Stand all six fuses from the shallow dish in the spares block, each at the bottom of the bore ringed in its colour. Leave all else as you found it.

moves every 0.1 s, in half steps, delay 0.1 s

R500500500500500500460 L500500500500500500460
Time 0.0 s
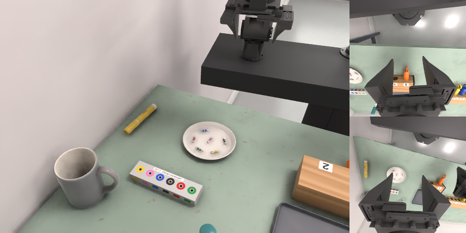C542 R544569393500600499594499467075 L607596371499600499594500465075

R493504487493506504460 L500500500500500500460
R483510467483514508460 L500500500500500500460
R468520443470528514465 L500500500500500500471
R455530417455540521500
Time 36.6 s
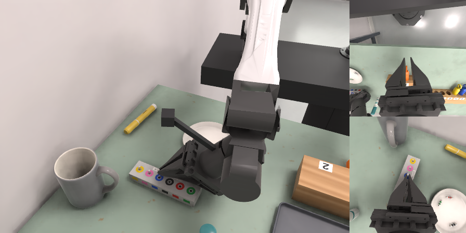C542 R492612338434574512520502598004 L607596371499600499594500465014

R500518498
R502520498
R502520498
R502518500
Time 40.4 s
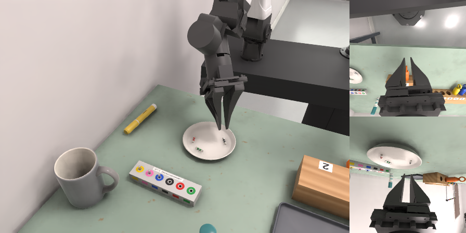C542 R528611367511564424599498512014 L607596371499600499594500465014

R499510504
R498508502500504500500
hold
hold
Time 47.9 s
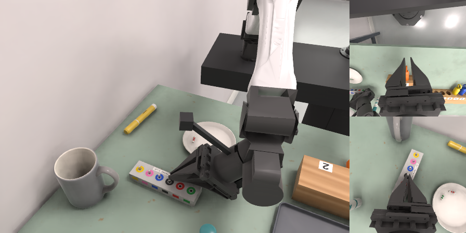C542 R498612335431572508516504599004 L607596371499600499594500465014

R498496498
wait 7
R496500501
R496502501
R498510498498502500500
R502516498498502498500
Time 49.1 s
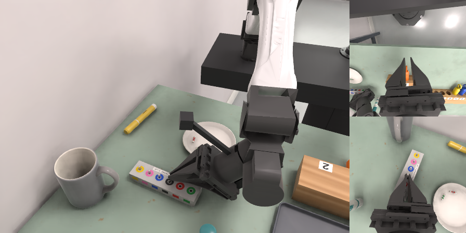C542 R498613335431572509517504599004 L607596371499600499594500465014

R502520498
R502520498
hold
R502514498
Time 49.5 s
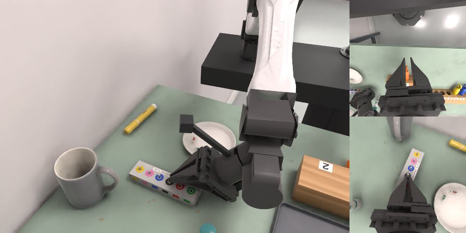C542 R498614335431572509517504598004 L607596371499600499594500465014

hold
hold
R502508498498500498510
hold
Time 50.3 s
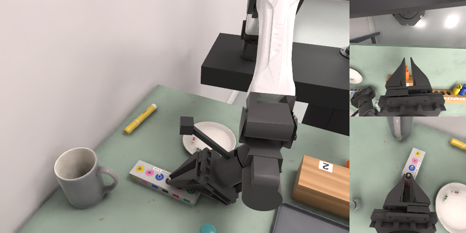C542 R498615335430571508517505598014 L607596371499600499594500465014

hold
hold
hold
hold
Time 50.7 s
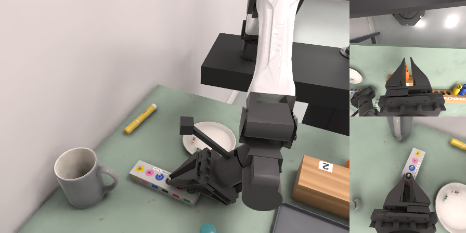C542 R498615335430571508517505598014 L607596371499600499594500465014

hold
hold
hold
hold
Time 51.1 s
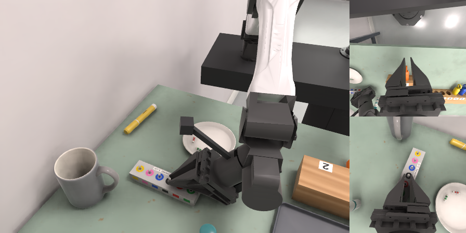C542 R498615335430571508517505598014 L607596371499600499594500465014

R509498516504506489500
R517490535508514478500
R532484555508530462500
R547478568505548444500
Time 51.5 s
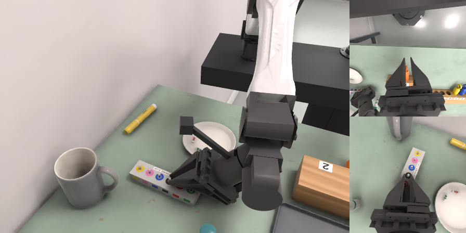C542 R498614336433574510519503598014 L607596371499600499594500465014

R554476566492564430500
R561478559480576420500
R558482543464582415500
R554484524450584416500
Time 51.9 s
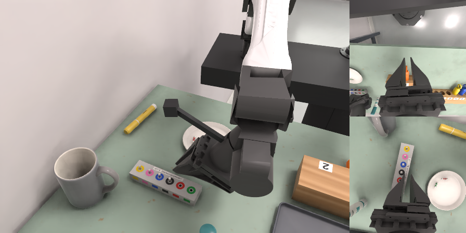C542 R501609341459589517544503590014 L607596371499600499594500465014

R544484507437584423500
R535486493426582429500
R524486489418580437500
R515484485412580447500
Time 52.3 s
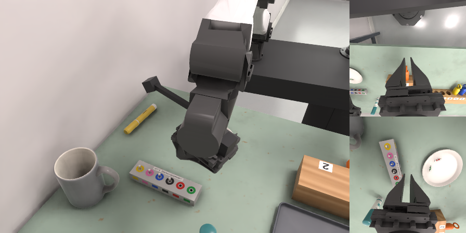C542 R504606346495600501576503565014 L607596371499600499594500465014

R505480483405580456500
R496476482403580465500
R492474489401580473500
R489472498403578483500
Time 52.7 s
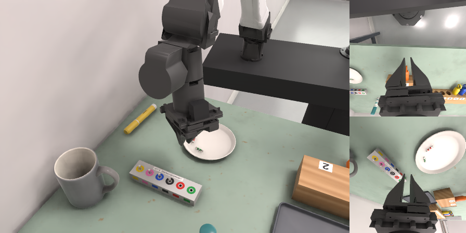C542 R506606353508593465596503529014 L607596371499600499594500465014

R489474506411572492500
R490478512420566498500
R489486515431560504500
R491494516444552507500
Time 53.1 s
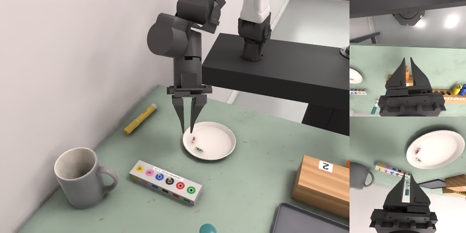C542 R508607362495576435600501494014 L607596371499600499594500465014

R496498511459540508500
R499500506469530508500
R501504504479522506500
R503512505488514502500
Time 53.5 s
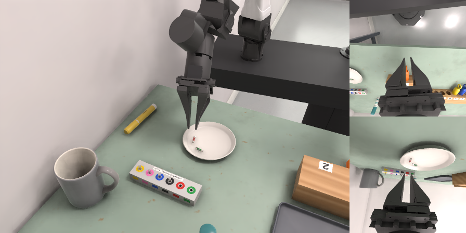C542 R510611367483565426597499476014 L607596371499600499594500465014

R501512506494508501500
R499508504498506500500
R498506502
hold
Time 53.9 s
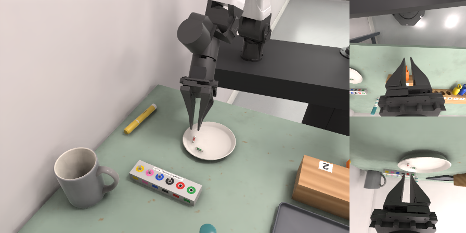C542 R511613368480564426596498473014 L607596371499600499594500465014

hold
hold
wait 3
R493504495496502503500
R491510494495502505500
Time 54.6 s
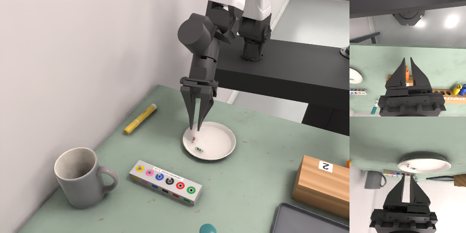C542 R512613368480564426596498472014 L607596371499600499594500465014

R490520492
R490524492
R490524492
R493520495497502505500
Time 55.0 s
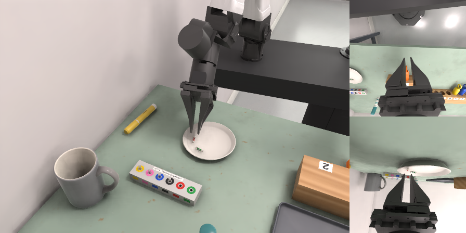C542 R511618369480564426596498472014 L607596371499600499594500465014

R493514497
R493508497498502502500
hold
hold
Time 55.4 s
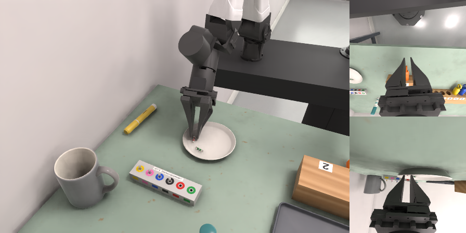C542 R511619368479563425596499472014 L607596371499600499594500465014

hold
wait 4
R501504504502502500497
hold
R499506504502502500497
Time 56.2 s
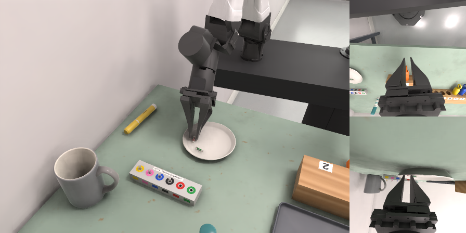C542 R511619368479562425596499472011 L607596371499600499594500465014

hold
R499506504502502500497
hold
R501504504
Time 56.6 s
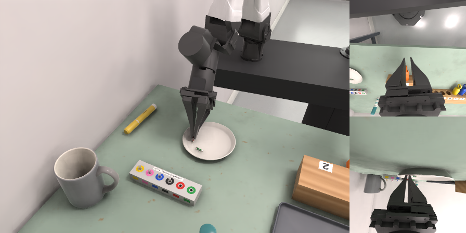C542 R511619368478562425596499472004 L607596371499600499594500465014

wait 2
R517510521513494491507
R533512534525484485500
R548502545544468477500
R557490548560450473500
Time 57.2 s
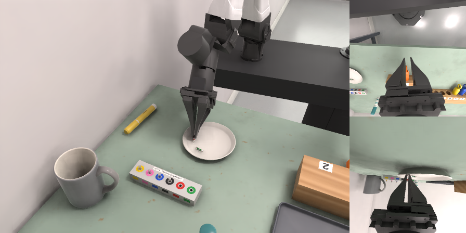C542 R511618369482566427597499475004 L607596371499600499594500465014

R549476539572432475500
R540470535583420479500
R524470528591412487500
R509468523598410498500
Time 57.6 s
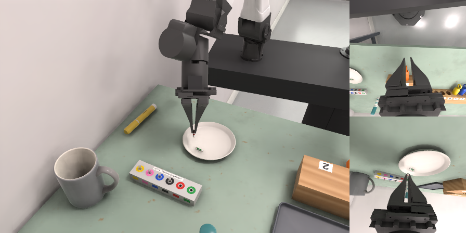C542 R511611363503584445600499504004 L607596371499600499594500465014

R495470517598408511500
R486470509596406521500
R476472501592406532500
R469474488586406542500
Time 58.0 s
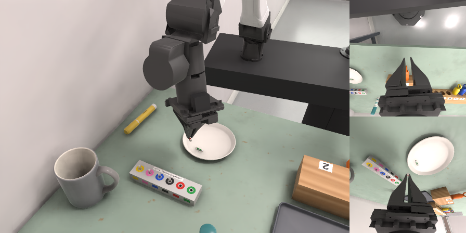C542 R507606355509598482590500544004 L607596371499600499594500465014

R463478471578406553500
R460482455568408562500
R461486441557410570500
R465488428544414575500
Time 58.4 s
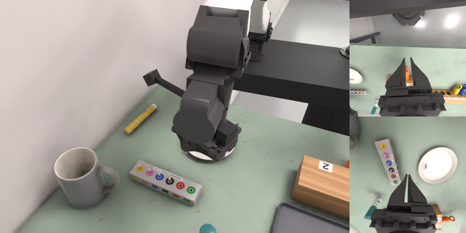C542 R504605345485598510563502578004 L607596371499600499594500465014

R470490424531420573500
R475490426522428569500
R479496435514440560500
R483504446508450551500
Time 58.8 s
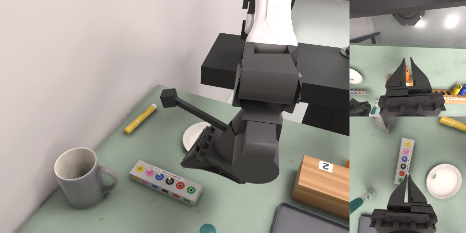C542 R504606336453587512530503595004 L607596371499600499594500465014

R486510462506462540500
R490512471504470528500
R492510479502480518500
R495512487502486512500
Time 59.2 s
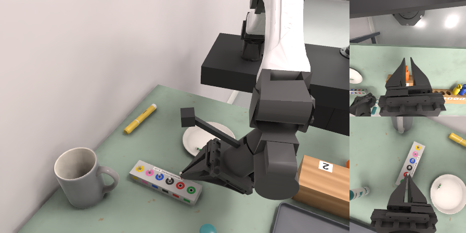C542 R503610333440579508514501599004 L607596371499600499594500465014

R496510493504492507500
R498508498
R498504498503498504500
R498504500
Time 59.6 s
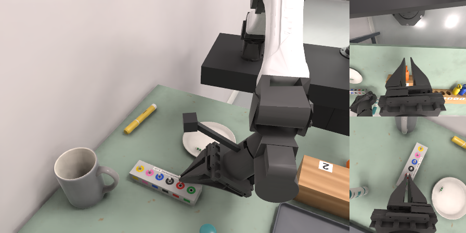C542 R503611333438578507512500599004 L607596371499600499594500465014

hold
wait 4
R497498496497500507500
R495496495492502512500
R495498495491502514500
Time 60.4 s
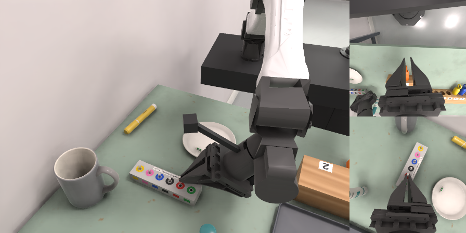C542 R503611333437578507512500599004 L607596371499600499594500465014

R495500497489504517500
R498498498
R498498500494502509500
R498496500495502507500
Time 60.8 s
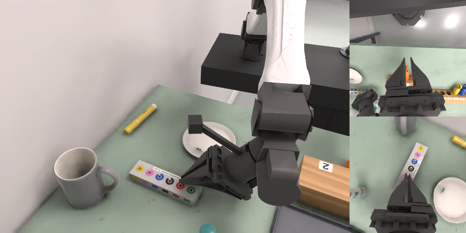C542 R503612333434575506512503599004 L607596371499600499594500465014

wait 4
R498494498
hold
hold
R498500498496502503500
R497504496496502501500
R497510496
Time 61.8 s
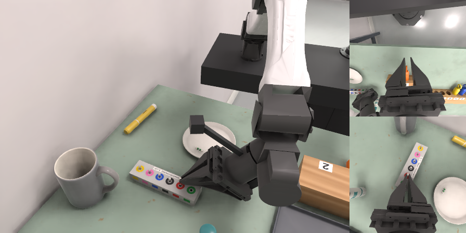C542 R503613333433574505512504599004 L607596371499600499594500465014

R498514498
R500518498
R500520500498502498500
hold
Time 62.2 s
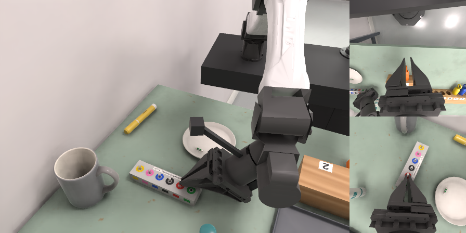C542 R503614333433574505512504599004 L607596371499600499594500465014

R502512500
hold
R502508500
R502508500498502498510
hold
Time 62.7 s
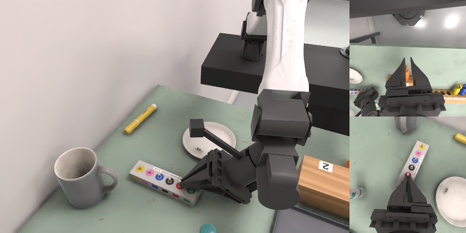C542 R503615333433574505512505599014 L607596371499600499594500465014

hold
hold
hold
hold
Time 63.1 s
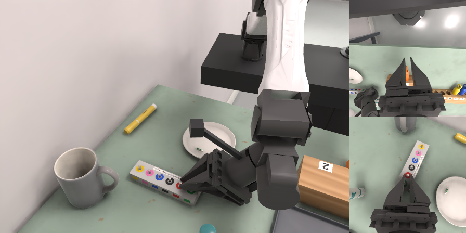C542 R503615333433574505512505599014 L607596371499600499594500465014

hold
R508500511502502489500
R517492521503506477500
R532484534505510454500
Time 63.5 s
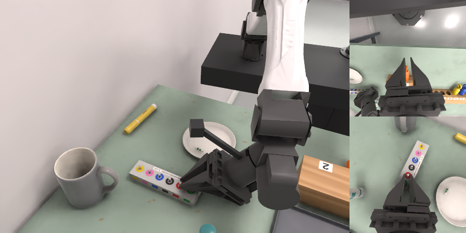C542 R503615333434575505513504599014 L607596371499600499594500465014

R546476546502516432500
R555474550496524413500
R562476553489528398500
R563480548481528389500
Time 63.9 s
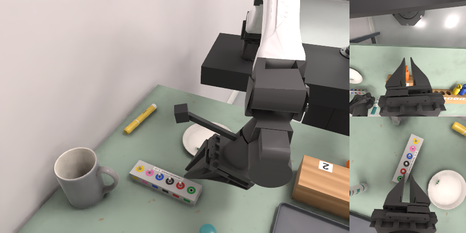C542 R506609338460592506522503597014 L607596371499600499594500465014

R564482544475526389500
R561484537467524390500
R555486530460524394500
R546488527455524399500
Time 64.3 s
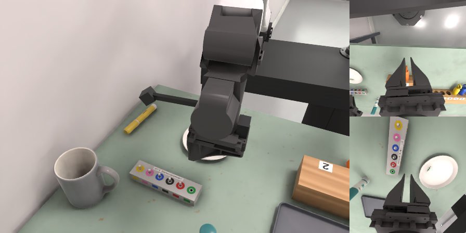C542 R510606345507600496538502592014 L607596371499600499594500465014

R540490525450524404500
R530494525450524416500
R521498522450522426500
R514502520455520442500
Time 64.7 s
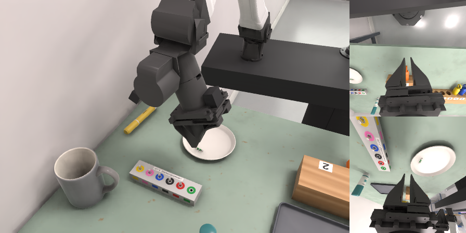C542 R512607354546584472554499584014 L607596371499600499594500465014

R510506518462516453500
R507510515470512465500
R504516511476510474500
R502516508484506483500
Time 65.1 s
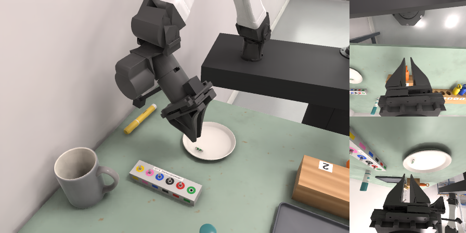C542 R513610359556572460560498580014 L607596371499600499594500465014

R501516506490504490500
R500514502
R502510502495500497500
hold
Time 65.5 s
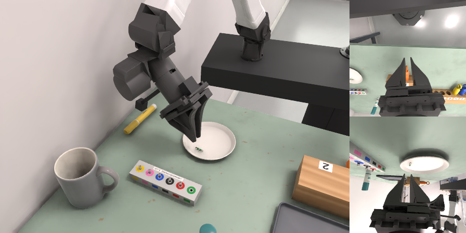C542 R513612360558569457562497578014 L607596371499600499594500465014

hold
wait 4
R501510494
R500520490494498501500
R500532492
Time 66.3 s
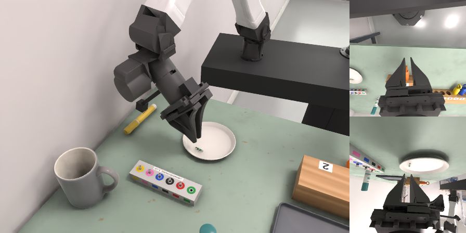C542 R513613360558569457562497578014 L607596371499600499594500465014

R501538494
R501534496496500499500
R503530495
R503520495
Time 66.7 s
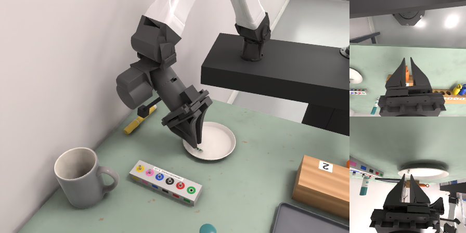C542 R513618361559569457562497579014 L607596371499600499594500465014

R503512495498498498500
hold
hold
hold
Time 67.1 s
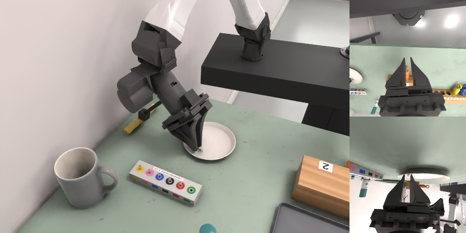C542 R514620360559568456562497579014 L607596371499600499594500465014

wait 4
R502504502498500500497
hold
R502504500498500500497
R496504501
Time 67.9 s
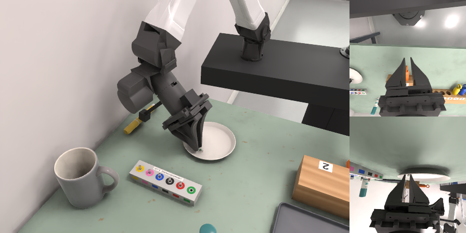C542 R515619360560566456562497578007 L607596371499600499594500465014

R494504499501498504497
hold
hold
hold
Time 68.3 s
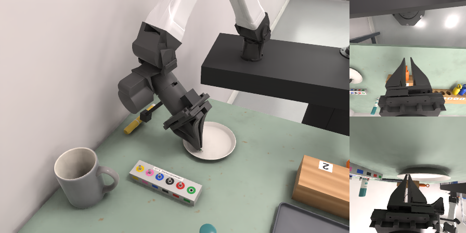C542 R514619360560567456562497579004 L607596371499600499594500465014

hold
R500494510509500502507
R500482518517498505500
R496466521528494519500
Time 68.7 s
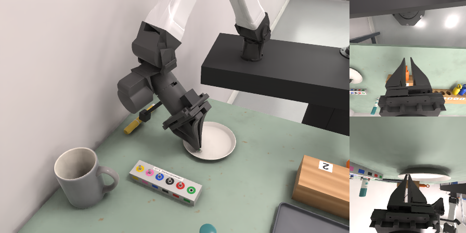C542 R514619360559568457562496579004 L607596371499600499594500465014

R489452518539490533500
R481448506549482551500
R470452494556478566500
R464458483557474578500
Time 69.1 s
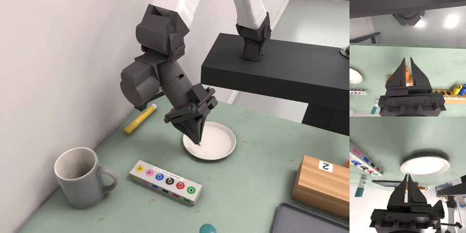C542 R513611357548583472555496583004 L607596371499600499594500465014

R462462475554472587500
R461468469549472590500
R459468461544472593500
R456468454536472597500
